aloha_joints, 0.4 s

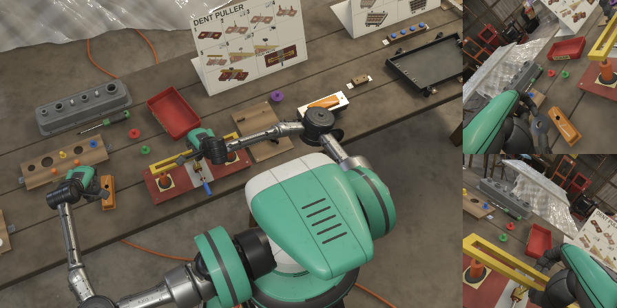R joints 81 8 -76 105 38 -99 87, 444 119 163, 6 11 -99, 100 -2 6, 27, tips 15 26 124, 24 67 125, 7 68 125, -10 42 56, -22 41 51. L joints 77 94 -70 100 106 -57 -23, 461 448 161, 1 -2 -100, -90 43 -2, 18, tips 17 -23 107, 18 -69 108, 6 -45 63, -10 -42 56, -22 -42 51. Torso joints 291. Base. Camera -242 297 1519, 42 -18 -89, -41 -91 0
[1.335, 1.646, -1.214, 1.748, 1.855, -0.989, -0.402, 0.19, 0.017, -0.023, 0.107, 0.018, -0.069, 0.108, 0.006, -0.045, 0.063, -0.010, -0.042, 0.056, -0.022, -0.042, 0.051, 1.405, 0.142, -1.319, 1.830, 0.667, -1.736, 1.523, 0.28, 0.015, 0.026, 0.124, 0.024, 0.067, 0.125, 0.007, 0.068, 0.125, -0.010, 0.042, 0.056, -0.022, 0.041, 0.051, 0.291, 0.000, 0.000, 0.000]

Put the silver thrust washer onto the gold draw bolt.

[1.335, 1.647, -1.214, 1.748, 1.856, -0.989, -0.403, 0.04, 0.018, -0.033, 0.103, 0.019, -0.057, 0.103, 0.006, -0.045, 0.062, -0.010, -0.042, 0.056, -0.022, -0.042, 0.051, 1.392, 0.145, -1.325, 1.827, 0.662, -1.727, 1.525, 0.13, 0.018, 0.046, 0.118, 0.023, 0.058, 0.122, 0.006, 0.056, 0.121, -0.010, 0.043, 0.055, -0.022, 0.041, 0.051, 0.291, 0.000, 0.000, 0.000]
